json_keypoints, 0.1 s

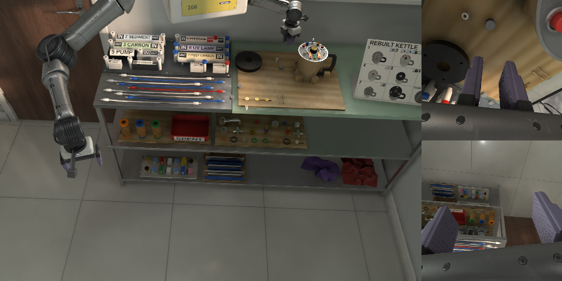R 490 -539 365, 0 0 -100, 0 -100 0, 94. L -125 477 199, 0 0 -100, 98 22 0, 24. Base. Camera 1278 -337 1456, -57 17 -80, 26 97 2
{"right": {"points": [490.3, -539.3, 484.6, 490.3, -482.4, 364.6, 490.3, -596.4, 364.6]}, "left": {"points": [-125.2, 476.5, 319.4, -103.5, 481.7, 199.4, -146.3, 472.1, 199.3]}, "base": [0.0, 0.0, 0.000]}

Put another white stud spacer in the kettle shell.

{"right": {"points": [490.2, -539.4, 484.8, 490.3, -482.4, 364.9, 490.3, -596.4, 364.8]}, "left": {"points": [-159.3, 472.8, 279.4, -137.8, 477.9, 159.4, -180.6, 468.3, 159.4]}, "base": [-0.1, -0.1, 0.000]}
